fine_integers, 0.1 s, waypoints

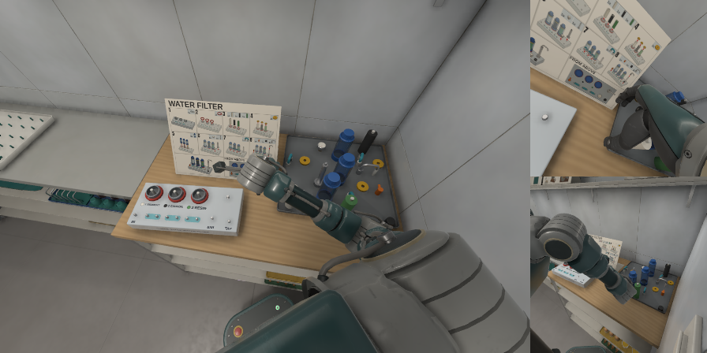R 462 -196 139, 1 -1 -100, 78 -62 1, 72, tips 15 3 124, 24 90 126, 7 90 125, -10 40 66, -22 39 60. Base. Head -27 56. Camera 116 -36 725, 50 -25 -83, -45 -89 0
46228,-19617,13896,28182,13601,30,7238,1489,265,12435,2409,8981,12552,666,9026,12499,-1030,3991,6581,-2177,3918,5976,0,0,0,-4690,9725

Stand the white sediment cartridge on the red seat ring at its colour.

39933,-27433,15773,29338,10724,-108,7263,1497,250,12435,2407,8999,12551,664,9045,12501,-1040,3986,6545,-2154,3921,5986,5,-5,0,-4678,9723
